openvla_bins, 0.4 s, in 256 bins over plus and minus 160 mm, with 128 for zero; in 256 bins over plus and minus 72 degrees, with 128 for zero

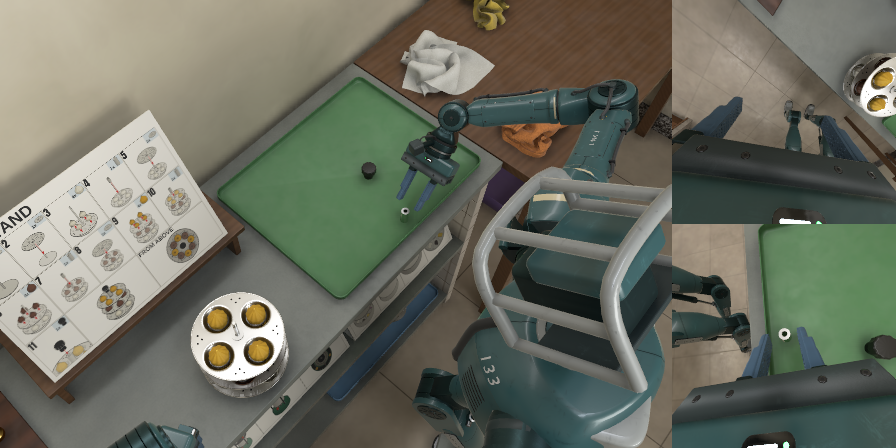R 163 -53 1460, -40 81 43, -78 -54 31, 36. L -219 371 932, 1 52 86, 28 -82 49, 110. Base. Camera 1292, -1 -52 -86

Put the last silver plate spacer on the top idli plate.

125 135 132 128 128 128 75 128 128 128 128 128 128 255 128 128 128
